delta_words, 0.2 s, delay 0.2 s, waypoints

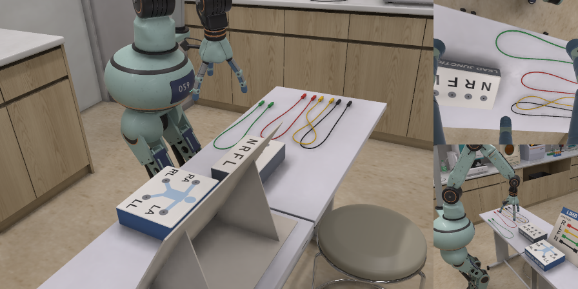R -31 469 1181, -4 99 15, 73 -8 68, 142, tips 0 -82 147, 71 41 147, -71 41 147. Base. Camera 1417, -3 49 87, 100 6 0

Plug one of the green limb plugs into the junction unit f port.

R right 59 down 6 away 72 tipaway 9 cw 15 tipleft 3t500500500 B500500500
